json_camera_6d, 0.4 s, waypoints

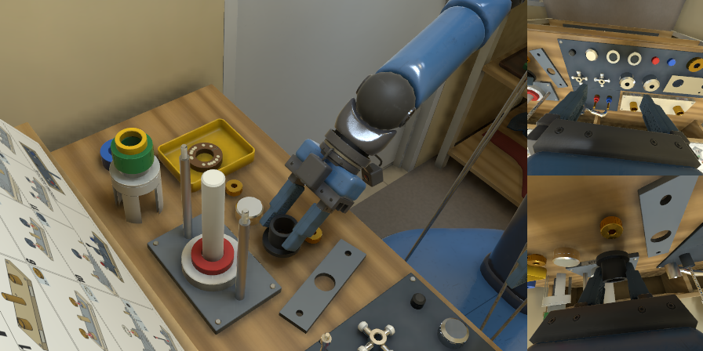R 25 76 818, -60 78 20, 62 61 -50, 39. L 303 140 604, -29 75 59, 54 64 -55, 94. Base. Camera 703, 6 -68 -73
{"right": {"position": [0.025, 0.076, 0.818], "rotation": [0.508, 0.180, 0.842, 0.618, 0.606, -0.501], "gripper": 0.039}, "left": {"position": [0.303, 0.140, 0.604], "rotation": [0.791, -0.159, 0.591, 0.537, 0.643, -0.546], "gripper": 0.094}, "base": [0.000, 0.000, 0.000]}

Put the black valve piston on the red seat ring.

{"right": {"position": [0.019, -0.024, 0.715], "rotation": [0.506, 0.181, 0.843, 0.618, 0.606, -0.501], "gripper": 0.027}, "left": {"position": [0.303, 0.140, 0.604], "rotation": [0.791, -0.158, 0.591, 0.537, 0.643, -0.546], "gripper": 0.094}, "base": [0.000, 0.000, 0.000]}
